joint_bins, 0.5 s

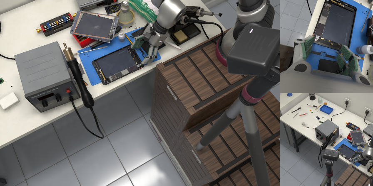R joints -40 28 139 111 27 22, 476 264 829, 1 56 -83, 100 0 1, 82. Camera -67 586 1821, 35 -20 -91, -50 -87 0

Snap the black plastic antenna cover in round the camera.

128 128 128 128 128 128 166
